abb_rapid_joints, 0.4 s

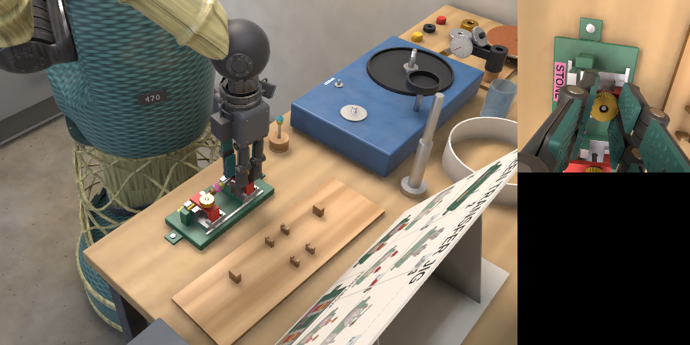R joints 149 7 51 122 142 49 143, 496 100 74, 0 1 -100, 95 32 0, 21. Torso joints 397. Camera 1137 -105 697, -68 25 -68, 34 94 1
MoveAbsJ [148.9,7.2,50.9,121.8,142.1,48.8,143.3], vmax, fine, tool0;
g_MoveTo 21.1;
Set_torso [396.7];

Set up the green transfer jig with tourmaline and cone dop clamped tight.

MoveAbsJ [148.8,7.4,51.1,121.7,142.0,49.1,142.7], vmax, fine, tool0;
g_MoveTo 36.3;
